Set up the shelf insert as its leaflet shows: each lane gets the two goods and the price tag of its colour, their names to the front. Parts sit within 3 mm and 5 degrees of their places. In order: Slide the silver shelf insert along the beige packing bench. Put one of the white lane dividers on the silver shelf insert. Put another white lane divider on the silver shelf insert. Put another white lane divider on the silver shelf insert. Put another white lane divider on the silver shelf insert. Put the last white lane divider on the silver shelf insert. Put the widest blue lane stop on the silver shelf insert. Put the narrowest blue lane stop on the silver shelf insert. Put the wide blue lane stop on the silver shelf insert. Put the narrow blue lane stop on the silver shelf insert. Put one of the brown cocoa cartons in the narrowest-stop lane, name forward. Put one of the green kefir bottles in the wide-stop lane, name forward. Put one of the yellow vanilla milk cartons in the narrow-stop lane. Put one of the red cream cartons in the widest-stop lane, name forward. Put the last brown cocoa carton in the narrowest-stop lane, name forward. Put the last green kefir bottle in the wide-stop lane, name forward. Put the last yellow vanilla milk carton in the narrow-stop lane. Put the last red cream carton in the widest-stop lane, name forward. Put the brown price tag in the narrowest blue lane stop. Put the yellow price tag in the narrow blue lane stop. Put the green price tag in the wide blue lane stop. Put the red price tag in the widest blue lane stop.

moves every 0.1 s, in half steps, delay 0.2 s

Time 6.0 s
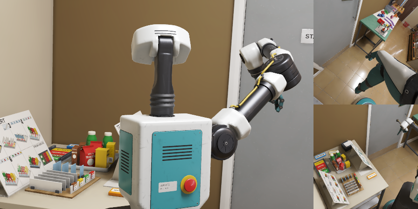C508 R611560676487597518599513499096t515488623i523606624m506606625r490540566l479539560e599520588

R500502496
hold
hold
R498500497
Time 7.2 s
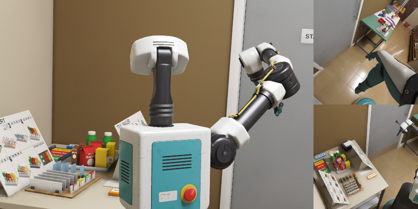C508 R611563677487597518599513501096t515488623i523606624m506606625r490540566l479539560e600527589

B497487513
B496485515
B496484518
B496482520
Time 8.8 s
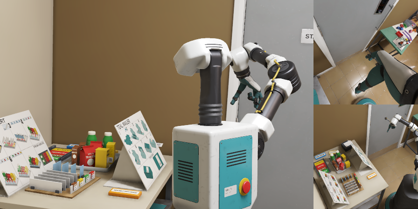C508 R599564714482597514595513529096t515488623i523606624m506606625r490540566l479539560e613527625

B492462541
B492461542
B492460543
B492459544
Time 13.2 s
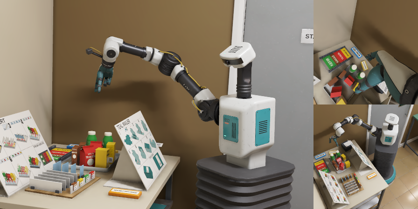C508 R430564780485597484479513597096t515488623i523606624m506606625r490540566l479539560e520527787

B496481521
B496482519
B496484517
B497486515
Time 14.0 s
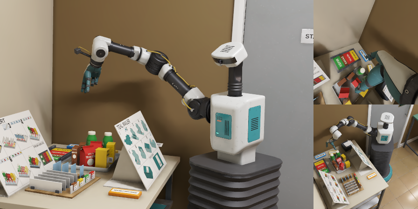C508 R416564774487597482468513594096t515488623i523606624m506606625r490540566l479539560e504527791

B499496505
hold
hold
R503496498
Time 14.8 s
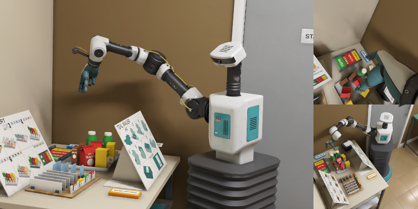C508 R414563772487597482466513593096t515488623i523606624m506606625r490540566l479539560e501527791

R480578506500496488500m500495500
R478586507501496487500t500506501i501495500m500495500
R479592508501498487500t500506500i501495500m500495500
R482592509500498488500t500505500i500495500m500495500
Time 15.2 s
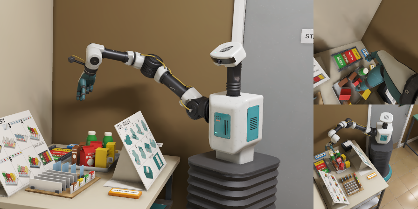C508 R411576773493598482466515593091t515493624i523598625m506601625r490540566l479539560e497531791

R485592510501496490500t500504500i500495500m500495500
R486590511501496490500t500505500i500495500m500495500
R489590512499496491500t500505500i500495500m500495500
R490592511499496491500t500505500i500495500m500495500
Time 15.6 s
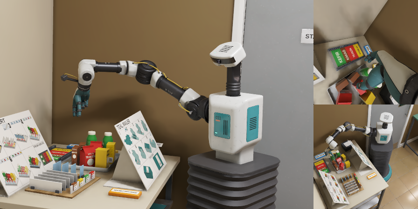C508 R407597775503598483465517592078t515499624i524591625m506594625r490541566l479539560e491539789

R493592512499496491500t500505500i500495500m500495500
R494590513499498491500t500505500i500495500m500495500
R499588513500498493500t500505500i500495500m500495500
R503584512500496493500t500504500i500495500m500495500
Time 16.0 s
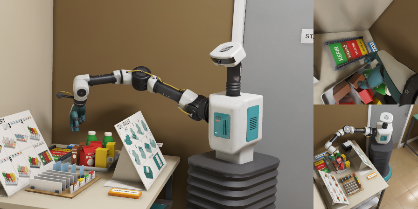C508 R404617778511598482464521591066t515506624i524585625m506588625r490541566l479539560e485547786

R508570509501496494500t500504500i500495500m500495500
R509556506500496496500t500504500i500495500m500495500
R508530502t500504500i500495500m500495500
R506506501500500500500t500504500i500495500m500495500
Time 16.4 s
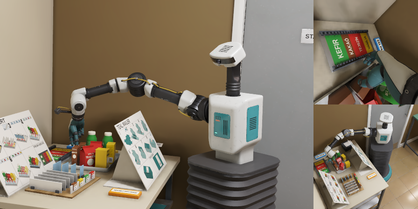C508 R404636780517597483462522590053t515511624i524578625m506581625r490541566l479539560e481555782

Rt500504500i500495500m500495500
R504494500t500504500i500495500m500495500
Rt500504500i500495500m500495500
Rt500504500i500495500m500495500
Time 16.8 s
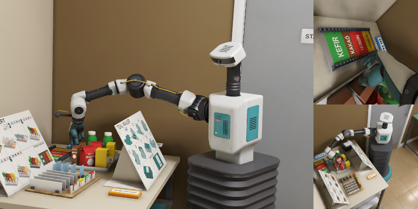C508 R405637780517597483463523590043t515516624i524572625m506575625r490541566l479539560e480556782

Rt500505500i500495500m500495500
R506494501t500505500i500495500m500495500
Rt500505500i500495500m500495500
Rt500505500i500495500m500495500
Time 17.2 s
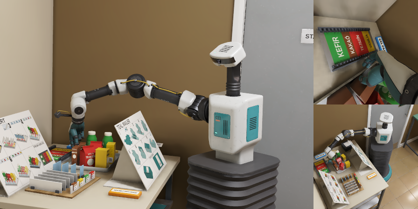C508 R405637780517597483462522590031t515521624i524566625m506569625r490541566l479539560e480556782

Rt500505500i500495500m501495500
Rt500505500i500495500m501495500
Rt500505500i500494500m500495500
Rt499505500i500494500m500495500
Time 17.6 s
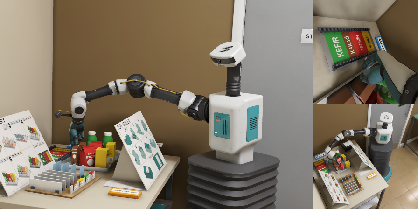C508 R405637781517597483463523590019t516527625i524559626m506563625r490541566l479539560e480556782

Rt499505500i500494500m500495500
Rt500505500i500495500m500495500
Rt500506500m500494500
Rt500506500m500495500
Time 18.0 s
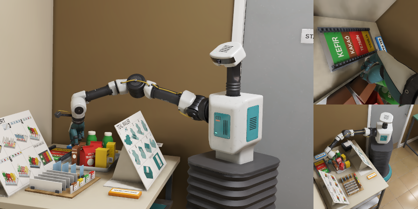C508 R405637781517597483463523590007t515533625i524553626m507556626r490541566l479539560e480556782

R504504500t500506500
R504522500t500506500
R503534498t501506498i499497499m499497499l500501499
R503538498t501514494i498493497m499493496r500500498l500501498
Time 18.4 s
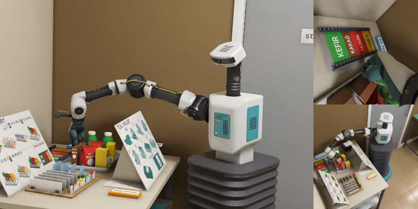C508 R405639780517597483462522590000t515540625i524550626m507551626r490541566l479539560e480557782

R504534500t502515494i498492497m499492496r500500497l500500497
R506526501t502515494i498493497r500500497l501500497
R506516501t501505498i499498499m500497499r500500497
Rt500502499i499499499m500499499r500500497l501501498
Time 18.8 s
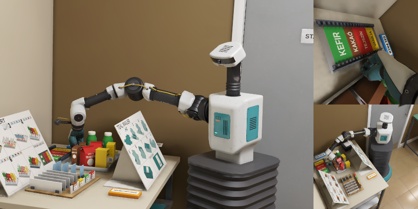C508 R404647780517597483463522590000t515543624i524549625m506549625r490540564l479539557e479560780

Rt500501499i499499499m500499499r500500497l500500498
Rr500501498l500501498
Rt500503499l499501499
R507496500
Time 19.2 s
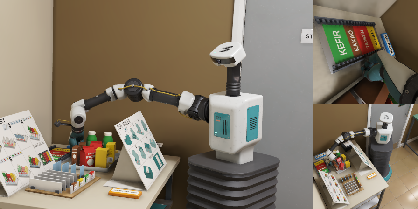C508 R404649780517597483462522590000t515541624i524550625m506550625r490540560l479540555e478561779

R511496498l500500501
R515496498
R517496496
R518496498i499494499m500497500r499500501
R519496497t501510497i498491497m500493497
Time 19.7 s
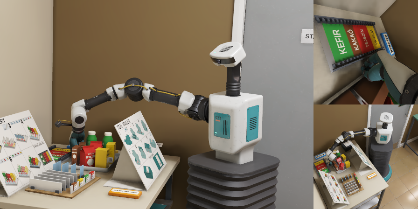C508 R405649780517597483462522590000t515542624i524550625m506550625r490541560l479540554e479560780

R521496496t503526488i495484493m498485492
R521496496t506539476i492478488m497478486r500501498l500500499
R521498496t506539475i491478488m496478485l500501498
R519498497r500501497
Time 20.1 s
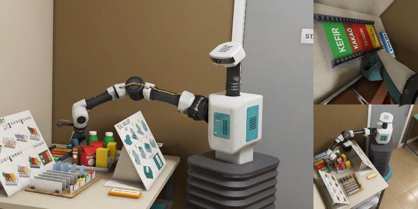C508 R407648780516597483462522590000t515544623i524548625m507551626r490541561l478540555e480559782

R518496495t506535476r500501497l500501498
R518496495
R519496497l500500498
R521496496t506534477
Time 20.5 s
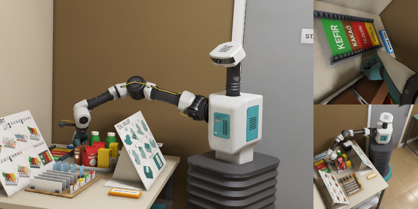C508 R410649779516597483462522590000t515548622i524546624m506550625r490542557l478542553e481558785

R521496496
R518496495t505528482i493484491m498481488r500501498l500501498
R518496495t504521488i495488494m498486492
R519496497t503513493i497492497m498490495r500501498l500501498
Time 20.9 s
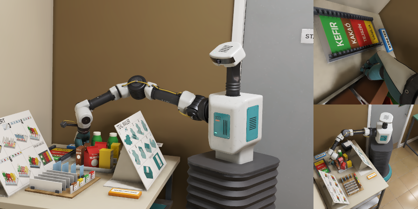C508 R412649779516597483462522590000t515548622i524546624m506550625r490543556l478542551e482558788

R518496498499500498500t502505496i500495498m498494497r500501498l500501498
Rt501496500i501499500m500498499l500501499
Rt500494501i500501500m503500500r500500501l501499502
R506496498r500499504l501498504
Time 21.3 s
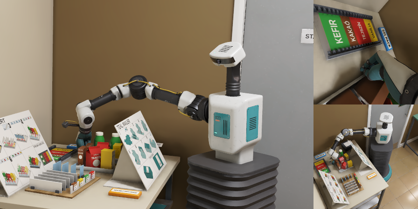C508 R414649778517597483462523590000t514549621i525546624m502549625r490544554l477543548e483558790

Rr500498505l501498505
R495490503502502503500r500498504
R480480510504504510500i501502501l501499503
R461472518505504516500t500498500i502505502m500501500r500500502
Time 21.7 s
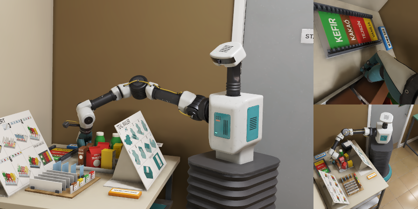C508 R415649778517597482462523590000t514545621i525545624m505549626r490543557l478541552e483558790

R446466527507506519500
R441468530508508521500m499501500
R441472530510510522500t499497501
R446482530510508522500
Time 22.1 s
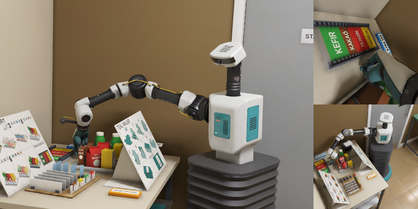C508 R406644782507599486463516592000t515545621i526549625m505550625r490542560l479540555e482557787

R452490528508508521500i499500500m500501500
R463502524508506516500t499506498i498496499m500497498r500499500
R475514516506504513500t501522490i495488495m500489494
R487522509504502510500t504535479i494482490m499482488r499500499l500500499
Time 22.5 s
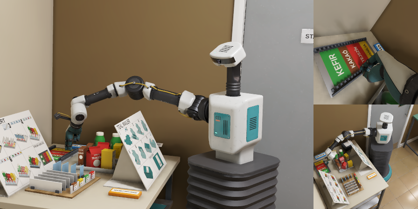C508 R393641788492599492468505595000t515543621i526550626m504551626r490542560l479540555e479559780

R498526504t503526484i495487493m501487491r499500497l500501498
R504520502t501510494i498494496m501495497
Rt500501499i503498498m499502502r500501497l500501498
Rt500495503i505505501m499508506r500501497l500501498
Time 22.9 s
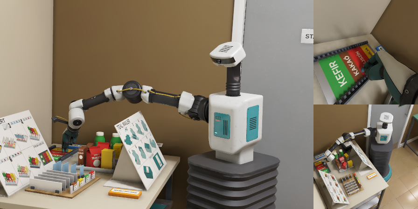C508 R389647790485599495469500595000t513555617i519542621m505540617r490541559l478541553e476564775

Rt498485507i503508502m500512506l500501498
Rt497485507i502507503m500510506r500501499
R506496498r500500502l501499501
Rt495486505r500500503l501499503
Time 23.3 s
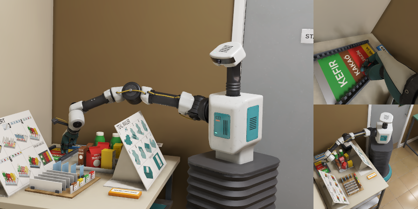C508 R388647790485599495469500595000t516556617i525546622m504543621r490542556l478542551e476564775

R508496497t495486505i502503501r500499503l501499503
Rr500499502l501499502
R507494500500502500500i502503502r500500502
R506494501t495486504i502500501m499506503r500500501l500500501
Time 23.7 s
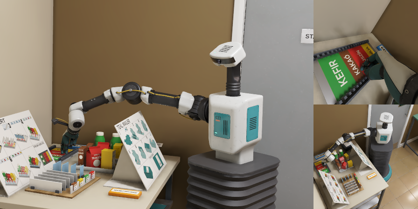C508 R389648790485599495469500595000t516555618i525548623m505545622r490542558l478541553e476564775

Rl500500501
Rt494487504i501503501m499507504
R513496499
R521496496
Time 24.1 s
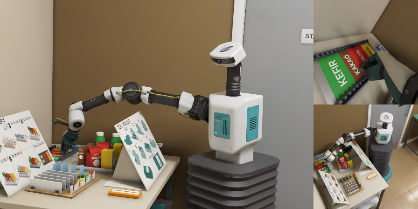C508 R389648790485599495470500595000t516553618i526547624m504544622r490541560l478540555e476564775

R527496494i501503501
R531498497i501498500m499503502
R537500498
R539502499t499503499i498493498m500492496r500500501
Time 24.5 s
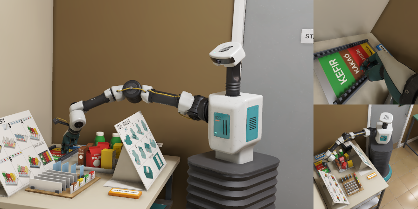C508 R390647789484599495470500595000t515549619i527551625m504551625r490541560l478540555e477562777

R546502497t502518491i494488494m500482490
R548504498t505531480i492482490m499474483r500500499l501500499
R547502496t504531480i493484491m495472482r500501497l500501498
R548502498t503529481m492472483
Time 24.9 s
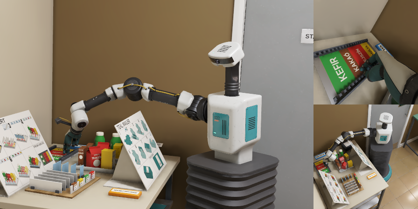C508 R393647788483598495469500595000t515548620i525545624m508557628r490541561l478540555e479559781

R549502499i494480489r500501497l500501498
R548502498i496482490l500501498
R542502499t505528481
hold
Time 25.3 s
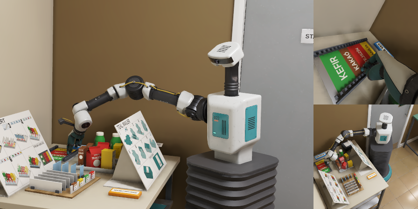C508 R397647787483598495469499595000t515552619i523547624m510557628r490542557l478541552e481558786

Ri496482490m494472483
Rt507528481i495482489m494472482r500501499
R524502501
R527502497i495484490
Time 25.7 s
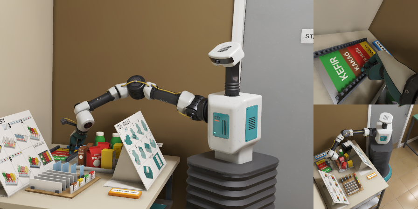C508 R399647787483598495469499595000t513553619i522546624m509557628r490543556l478542551e482558787

R529502493i495485491
R532502491i495486492
R534502490t507526482
R536502489
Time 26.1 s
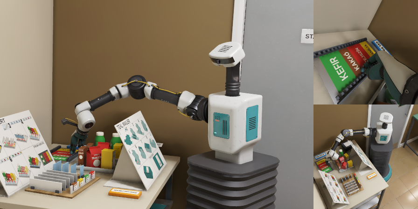C508 R400647787483598495469499595000t514554618i522544622m509558628r490543556l478542551e482558787

R536502486
R533502488
Rm494468481
Rt507522485
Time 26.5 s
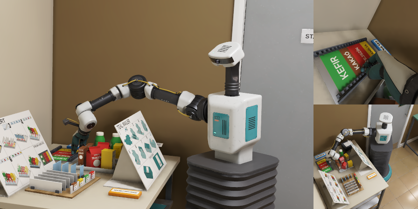C508 R403647786483598496469499595000t514557617i523545623m510561629r490543556l478542551e483557790

hold
R519502497t507521485m495471484
R508504502t505511493i497493496m495475487r500499502l501499501
R498504508t503491503i500505500m498489493r500499504l501498505
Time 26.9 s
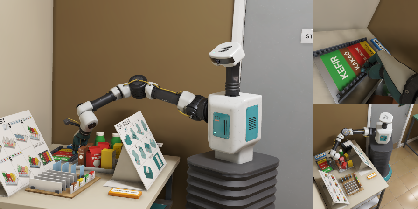C508 R404647785483599496469499595000t514558617i522544623m509561629r490543556l478542551e483557790

R489502512t502477507i502514502m499500496r500496507
R484500512t503477507i503515503m499502497r500498507
R489482509i502515504m499502498l500500502
R500462504m499502500r500501503l500500502
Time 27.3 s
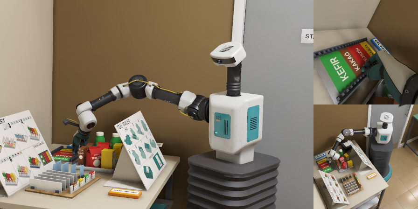C508 R403647786485599495470500595000t512554618i521546621m508559627r490541560l479540555e482558787

R509450499r500500502
R511448498m499500500l500500502
R509464499t500499500
hold
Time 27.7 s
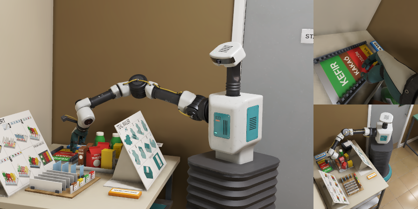C508 R401642787485599495470500595013t515533624i523561625m507562625r490540566l478540558e483557789

Rl501499501
hold
hold
hold
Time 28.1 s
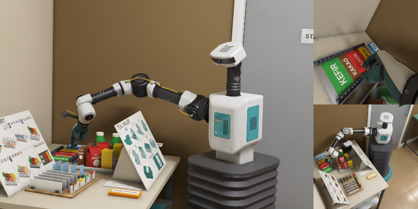C508 R402638787485599495470500595014t515532624i523561625m506561625r490540566l479540559e485556791

hold
R503494501
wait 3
R514482477500510500500
R525468453500522500500
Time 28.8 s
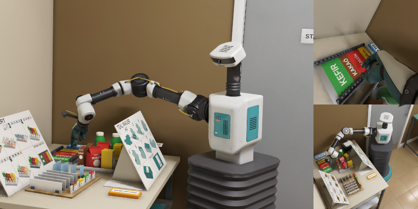C508 R401637787485599495470500595014t515532624i523561625m506561625r490540566l479539560e484556791

R531458433502532499500
R534454424502536499500
R537452420500536500500
R538454421500536500500
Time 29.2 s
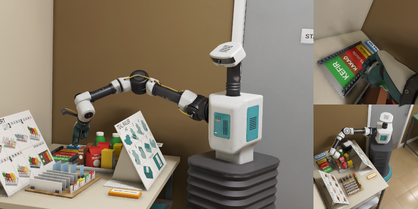C508 R405633779485599497484500599014t515532624i523561625m506561625r490540566l479539560e483550784

R539454423500538500500
R539454420500538500500
R539456420500536500500
R539458423500534500500
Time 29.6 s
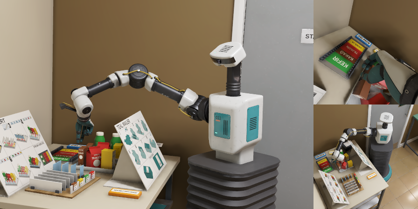C508 R412623763484599503511499599014t515532624i523561625m506561625r490540566l479539560e481542769

R535462432500532500500
R530468443500526500500
R520482468500516500500
R508492490
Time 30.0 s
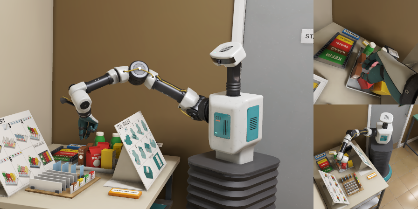C508 R420615747485599507535499594014t515532624i523561625m506561625r490540566l479539560e482538755

R503496501
hold
hold
hold
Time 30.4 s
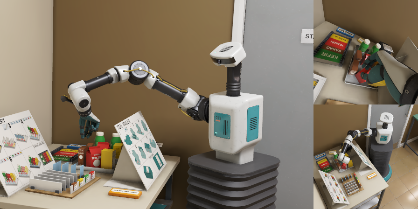C508 R422613743486599508542498591014t515532624i523561625m506561625r490540566l479539560e482537752

B502501502
B510505506
B520510513
B529514519
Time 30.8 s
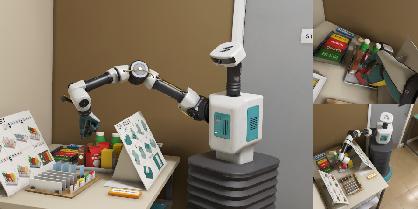C508 R422613742486599508541499591014t515532624i523561625m506561625r490540566l479539560e482537752

B535518524
B539520526
B539520525
B536518523
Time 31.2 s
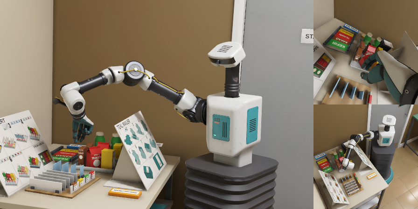C508 R417613717485599507536499593014t515532624i523561625m506561625r490540566l479539560e477537733

B529515520
B521511515
B510505508
hold
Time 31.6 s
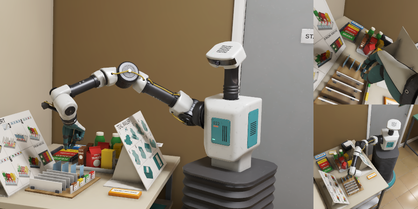C508 R413614689485599507529498596014t515532624i523561625m506561625r490540566l479539560e471537709

hold
hold
hold
hold
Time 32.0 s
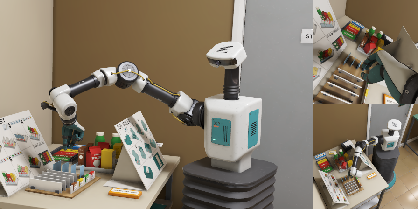C508 R413613688485599506529499596014t515532624i523561625m506561625r490540566l479539560e471537705

hold
hold
hold
R504522507
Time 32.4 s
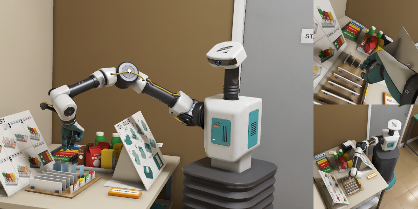C508 R413613686485599506529498596014t515532624i523561625m506561625r490540566l479539560e471537704

R505548508498500501500
R507566507
R507568503
R507562500499500503500
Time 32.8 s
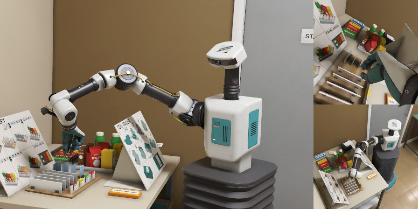C508 R413620688484599506529499596014t515532624i523561625m506561625r490540566l479539560e470539704

R506552498
R504526500
R503506501
hold
